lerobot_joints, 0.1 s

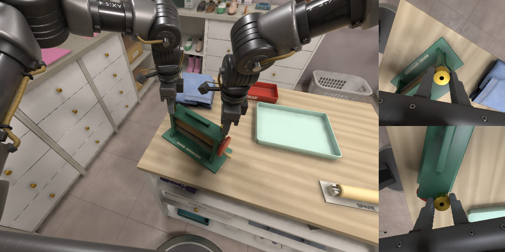R joints 124 4 -128 106 -48 24 -77, 490 -74 169, 0 0 -100, 100 -6 0, 29. L joints 112 11 -116 87 -70 23 79, 567 118 170, 0 0 -100, 100 7 0, 29. Torso joints 735. Base. Camera 128 8 587, 65 7 -76, 10 -99 0
{"right_j1.pos": 124.2, "right_j2.pos": 4.1, "right_j3.pos": -128.2, "right_j4.pos": 105.8, "right_j5.pos": -47.7, "right_j6.pos": 24.3, "right_j7.pos": -77.5, "right_grip.pos": 26, "left_j1.pos": 112.3, "left_j2.pos": 10.9, "left_j3.pos": -115.6, "left_j4.pos": 86.9, "left_j5.pos": -70.4, "left_j6.pos": 23.0, "left_j7.pos": 79.3, "left_grip.pos": 26, "t1.pos": 735.3, "forward.pos": 0.0, "left.pos": 0.0, "turn_left.pos": 0.0}

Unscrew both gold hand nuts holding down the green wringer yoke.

{"right_j1.pos": 125.1, "right_j2.pos": 3.9, "right_j3.pos": -129.0, "right_j4.pos": 105.9, "right_j5.pos": -46.7, "right_j6.pos": 24.8, "right_j7.pos": -106.7, "right_grip.pos": 23, "left_j1.pos": 112.3, "left_j2.pos": 10.9, "left_j3.pos": -115.1, "left_j4.pos": 86.8, "left_j5.pos": -70.8, "left_j6.pos": 23.1, "left_j7.pos": 108.7, "left_grip.pos": 24, "t1.pos": 735.2, "forward.pos": 0.1, "left.pos": 0.0, "turn_left.pos": 0.0}
